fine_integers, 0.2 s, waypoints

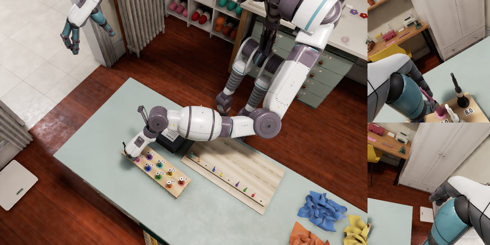R 750 -291 586, 0 0 -100, 98 -20 -1, 119, tips 21 -13 152, 30 130 154, 6 130 155. L 850 -53 121, 7 -12 -99, -99 -11 -6, 0, tips 22 -45 153, 24 -72 155, 9 -55 79. Base. Camera 1027 415 1242, -35 -33 -87, -70 72 1
74952,-29146,58614,-24309,-19824,36,11900,2137,-1349,15194,2992,12958,15361,579,13026,15451,84960,-5260,12099,22961,-20738,2095,0,2158,-4464,15278,2416,-7156,15451,855,-5520,7892,0,0,0

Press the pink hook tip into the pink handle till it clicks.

74994,-29148,58603,-24309,-19822,39,11900,2126,-1344,15195,2996,12954,15362,572,13023,15453,84950,-5258,11796,22964,-20736,2083,0,2458,-6565,14578,2816,-5057,14651,855,-5620,7892,3,-1,1
